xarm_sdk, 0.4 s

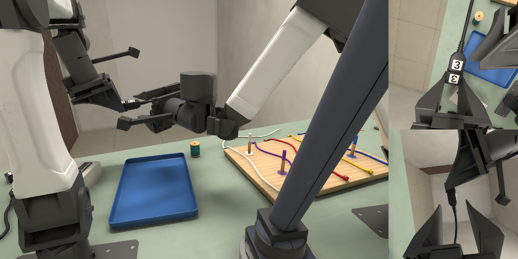R 351 205 173, 84 54 4, -8 6 99, 54. L 380 257 172, 15 -23 -96, -97 -24 -10, 29. Camera -194 125 307, 93 -10 -36, -13 -99 -5
right.set_servo_cartesian([351.1, 205.4, 172.7, 87.7, 5.2, 122.3])
right.set_gripper_position(612)
left.set_servo_cartesian([380.2, 257.1, 171.5, -174.2, -14.8, -77.7])
left.set_gripper_position(333)

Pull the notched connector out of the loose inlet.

right.set_servo_cartesian([376.4, 220.6, 174.9, 87.8, 4.4, 121.8])
left.set_servo_cartesian([380.2, 257.1, 171.6, -174.3, -14.9, -77.8])
left.set_gripper_position(220)
